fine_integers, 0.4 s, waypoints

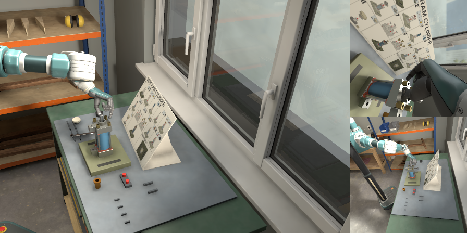R 424 -420 1002, -41 -36 -84, 66 -75 0, 10, tips 15 29 124, 15 64 126, 6 44 74, -10 40 66, -21 39 59. Base. Camera -697 -1204 1920, 77 31 -56, 40 -91 6
42391,-42015,100151,26511,9959,-7821,1017,1478,2883,12416,1527,6437,12560,622,4362,7420,-974,4021,6572,-2147,3888,5936,0,0,0

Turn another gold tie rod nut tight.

42374,-42026,100145,26511,9957,-7822,348,1479,3298,12416,1527,5837,12560,656,4381,7376,-977,4034,6524,-2127,3888,5948,-6,-6,-1
